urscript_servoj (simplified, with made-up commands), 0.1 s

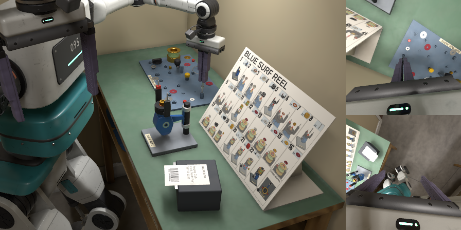R joints 162 61 -108 116 143 -116 101, 243 -278 405, 0 0 -100, -63 -78 0, 128. L joints 82 76 -83 103 88 -90 -86, 422 421 96, 0 0 -100, -92 38 0, 4. Torso joints 320. Base. Camera 552 -786 757, -16 81 -56, 98 20 1
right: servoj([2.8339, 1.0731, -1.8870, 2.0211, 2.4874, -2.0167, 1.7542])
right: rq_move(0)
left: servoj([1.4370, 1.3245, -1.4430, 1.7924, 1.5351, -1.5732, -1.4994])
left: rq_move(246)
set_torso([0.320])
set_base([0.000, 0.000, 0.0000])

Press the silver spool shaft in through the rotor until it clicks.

right: servoj([2.8339, 1.0742, -1.8871, 2.0224, 2.4871, -2.0163, 1.7544])
left: servoj([1.4904, 1.3181, -1.3959, 1.8155, 1.5709, -1.6675, -1.3649])
left: rq_move(255)
set_base([0.000, 0.000, 0.0002])
